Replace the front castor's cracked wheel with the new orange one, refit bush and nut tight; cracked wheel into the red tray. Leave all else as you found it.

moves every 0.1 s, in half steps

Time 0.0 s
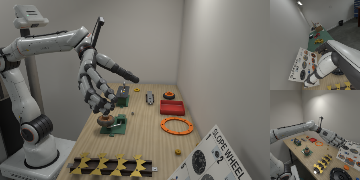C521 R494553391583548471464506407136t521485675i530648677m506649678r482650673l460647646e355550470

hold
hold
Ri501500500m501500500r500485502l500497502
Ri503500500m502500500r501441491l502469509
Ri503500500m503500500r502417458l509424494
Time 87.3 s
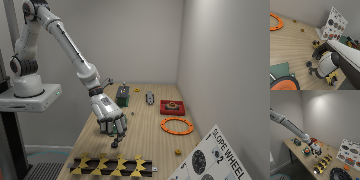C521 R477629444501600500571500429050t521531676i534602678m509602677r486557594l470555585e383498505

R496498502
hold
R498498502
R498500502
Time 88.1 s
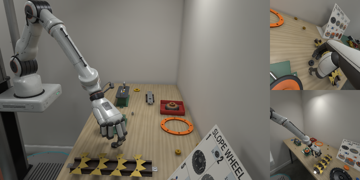C521 R477636445500600500571501429050t521531676i534602678m509602677r486557594l470555585e385500504

R498534502
R498518500
hold
R498500500
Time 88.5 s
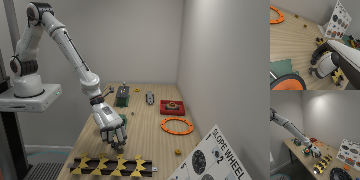C521 R477640445500600500571500429050t521531676i534602678m509602677r486557594l470555585e388502502

hold
hold
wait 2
R500496500
hold
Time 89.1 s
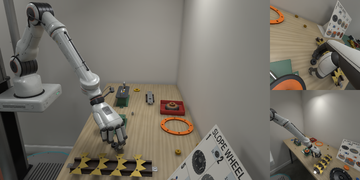C521 R478640445500600500571500429050t521531676i534602678m509602677r486557594l470555585e388502502

hold
R498498500
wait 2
Rt500505500i500495500m500495500
R498500500t500511500i500490500m500490500
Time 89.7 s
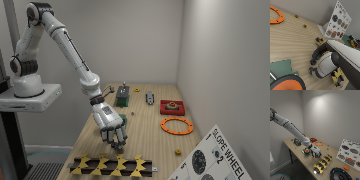C521 R478640445500600500571500429044t522534677i534599678m509599678r486557594l470555585e388502502

Rt500511500i500489500m500489500
Rt500511500i500489500m500489500
Rt500499500i499500500m501500500
Rt500504498i499499499m500499499r500501498l501500499
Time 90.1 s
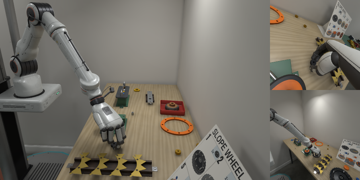C521 R478640445500600500571500429027t522542677i533591678m509590678r486557594l470555585e388502502

Rt501511497i499496499m500496498r500500496l501501496
Rt501519495i499490498m499491497r500500496
Rt501516496r500500496l501501496
Rm500492497r500500496l501501496
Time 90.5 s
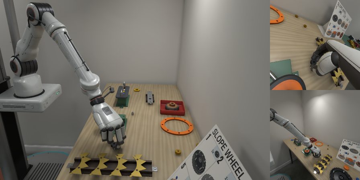C521 R478641445500600500571500429022t522545676i533589678m508589677r486557589l470556580e388503502

Rr500500496
Rr500501496l500501497
R498492502r500501496l500501497
R496484502
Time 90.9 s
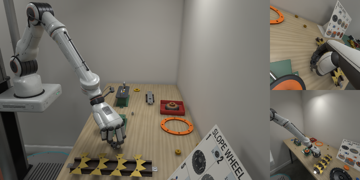C521 R478640445500600500571500429022t521545676i533589678m509589677r487558584l470558575e388502502

R494472503r499501496l500501497
R489462507
R478452516500502500500
R465444528r500502499l500501499
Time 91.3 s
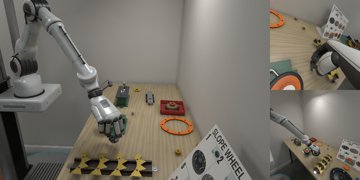C521 R474631447500600500570500429022t521545676i533589678m509589677r486558581l469559573e383498505

R456436539500504500500
R449436550500504500500
R452438559r499502499
R457440565
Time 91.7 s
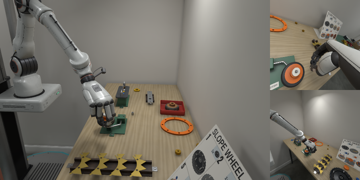C521 R465617457501600499569499427022t521545676i533589678m509589677r486561580l469560572e369489515

R470446574
R482460578502496504500
R496476577502492504500
R507492564502492502500
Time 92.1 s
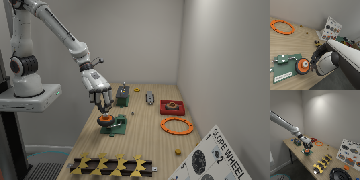C521 R462609473501600499571499430022t521545676i533589678m509589677r485561579l469560572e357484524

R511504545
R509510527502496502500
R503508514
hold
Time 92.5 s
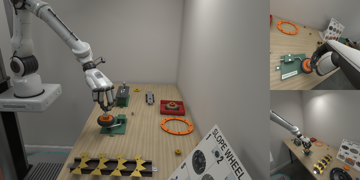C521 R463611478500600500573500431022t521545676i533589678m509589677r485561580l469560572e358484525

hold
hold
hold
hold
R500500500
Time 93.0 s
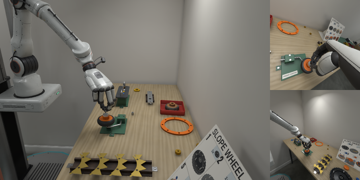C521 R463611478500600500573500431022t521545676i533589678m509589677r485561580l469560572e358484525

hold
hold
hold
R500502496
R500506496
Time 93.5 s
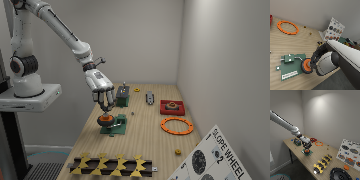C521 R464611478500600500573500431022t521545676i533589678m509589677r485561580l469560572e358485525

R500510496
R498512498t502515496i499491497m500493498
R498512500
R498508500
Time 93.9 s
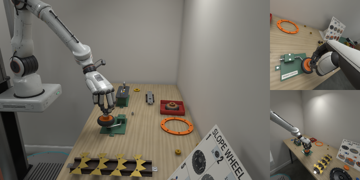C521 R464614477500600500573500431022t522545676i534588677m509588677r485561580l469560572e360485524

hold
hold
R498500500
hold
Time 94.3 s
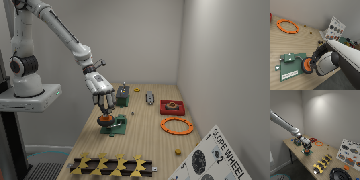C521 R464614477500600500573500431022t522545676i534588677m509588677r485561580l469560572e360485524

hold
R500500500
R498502500
hold
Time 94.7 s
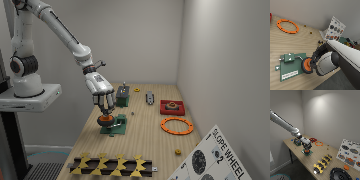C521 R464615477500600500573500431022t522545676i534588677m509588677r485561580l469560572e361485524

R498502500
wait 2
R498504500500522500500
R498504500500546500500
R500504500500570500500
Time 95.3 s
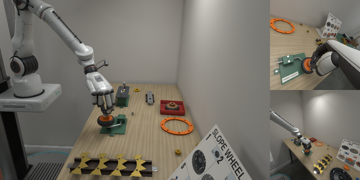C521 R464615477500600500561500421022t521545676i534588677m509588677r485561580l469560572e362486524

R500504500500588500500
R500504500500598500500
R498504500500600502500t503516496i498492498
R498504500500602502500
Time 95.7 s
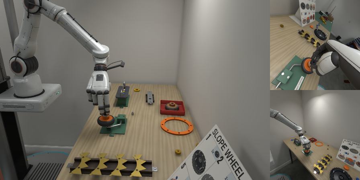C521 R464615477501600500496500400022t522544676i534588677m509588677r485561580l469560572e376490525

R498504500502602502500
R498504500502604502500
R498504500502602502500
R496504500502600502500
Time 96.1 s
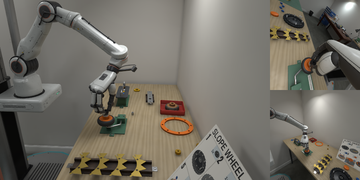C521 R464615477501600499428500430022t522544676i533588678m509588677r485561580l469560572e394501521

R496504500504600502500
R496502500504602500500
R496500500504604500500
R496500500504604500500
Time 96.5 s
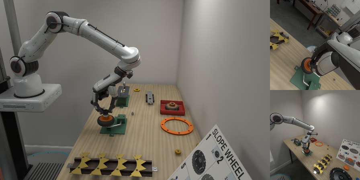C521 R464615477501600499400501498022t523543677i533587677m509587677r485561580l469560572e404513512

R496498500504602500500t501518494m499495498
R496498500502602500500
R496496502502600500500
R496494502504582498500
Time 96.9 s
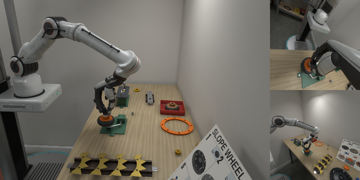C521 R464615477499600498426500567022t521543676i533587677m508587677r485561580l469560572e404517501

R496494502504560496500
R496494502502534498500
R496494502502512498500
hold
